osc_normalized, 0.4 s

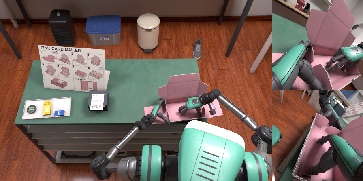R 495 -28 856, 1 1 -100, -7 100 1, 93, tips 15 -6 124, 24 99 126, 5 106 125, -10 40 66, -21 39 60. L 487 99 877, 15 -92 -35, -99 -14 -7, 96, tips 11 36 106, 21 -130 107, 4 -130 108, -12 -131 104, -31 -125 84. Base. Camera -267 216 2237, 55 6 -83, 8 -100 -2

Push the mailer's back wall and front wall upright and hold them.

[0.000, 0.000, 0.000, 0.000, 0.000, 0.000, -0.22, 0.000, 0.094, 0.004, -0.003, -0.049, 0.004, 0.004, -0.061, -0.004, 0.001, -0.001, -0.026, 0.001, -0.001, -0.018, 0.032, -0.006, 0.054, -0.263, 0.023, -0.036, -1.00, 0.001, -0.005, 0.004, -0.012, 0.002, -0.001, 0.000, 0.000, 0.000, -0.001, 0.020, 0.017, 0.010, 0.020, 0.025, 0.000, 0.000, 0.000]
